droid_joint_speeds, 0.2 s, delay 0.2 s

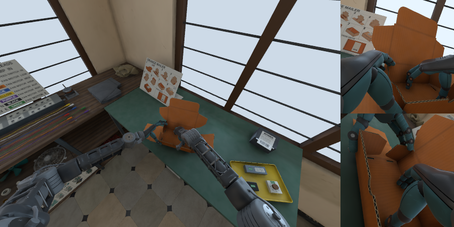R joints 58 -1 -78 58 47 -46 4, 593 148 17, 10 -6 -99, 57 82 1, 80, tips 13 -1 124, 20 95 125, 4 94 125, -12 95 121. L joints 2 51 -27 96 133 -8 -34, 558 251 56, 34 -76 -55, -93 -20 -30, 96, tips 14 21 117, 21 -114 118, 10 -120 117, -14 -117 117. Torso joints 385. Base. Camera 230 36 726, 58 29 -76, 45 -89 0

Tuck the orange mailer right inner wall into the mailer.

[0.24, 0.24, 0.13, 0.53, 0.20, -0.37, -0.11, 0.17, -0.001, -0.007, -0.003, 0.003, 0.006, 0.002, 0.000, 0.000, 0.000, 0.000, 0.000, 0.000, -0.02, 0.00, 0.01, 0.01, 0.00, 0.00, -0.01, 0.00, 0.000, 0.006, -0.003, 0.000, 0.000, 0.000, 0.000, 0.000, 0.000, 0.000, 0.005, 0.002, 0.001, 0.000, 0.000, 0.00]
